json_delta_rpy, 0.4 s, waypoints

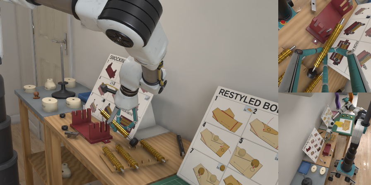R 420 -74 58, 4 52 -85, 94 27 21, 9, tips 0 -11 200, 8 8 199, -8 8 199. Camera 4 -1041 500, 44 85 -28, 89 -45 3

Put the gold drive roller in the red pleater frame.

{"arm": {"position": {"x": -0.1, "y": -0.8, "z": 5.4}, "rotation": {"roll": 0.0, "pitch": -0.5, "yaw": 0.0}, "grip": 0.00, "thumb": {"thumb_x": 0.0, "thumb_y": 7.1, "thumb_z": -2.2}, "index": {"index_x": -2.8, "index_y": -6.6, "index_z": -1.7}, "middle": {"middle_x": 2.6, "middle_y": -5.0, "middle_z": -1.8}}}
